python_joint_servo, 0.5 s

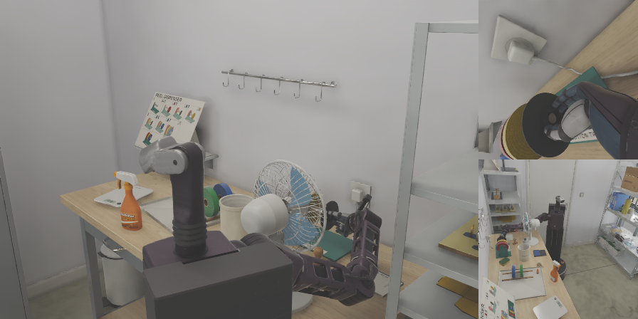R joints -3 58 42 70 -99 57 -88, 450 -632 115, 94 33 -1, 21 -62 -76, 32, tips 13 15 104, 20 59 106, 5 59 105, -9 36 47, -18 35 43. Torso joints 661. Base. Camera -718 224 783, 87 -38 -31, -40 -92 -1
arm.servo_j([-0.050, 1.010, 0.740, 1.213, -1.729, 0.988, -1.534])
arm.gripper.move(0.032)
arm.move_thumb(0.013, 0.015, 0.104)
arm.move_index(0.020, 0.059, 0.106)
arm.move_middle(0.005, 0.059, 0.105)
arm.move_ring(-0.009, 0.036, 0.047)
arm.move_little(-0.018, 0.035, 0.043)
torso.move(0.661)
base.move(0.000, 0.000, 0.000)

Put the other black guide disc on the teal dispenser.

arm.servo_j([0.157, 1.008, 0.506, 1.178, -1.817, 0.898, -1.480])
arm.gripper.move(0.017)
arm.move_thumb(0.012, 0.028, 0.102)
arm.move_index(0.019, 0.053, 0.104)
arm.move_middle(0.006, 0.053, 0.103)
arm.move_ring(-0.009, 0.037, 0.047)
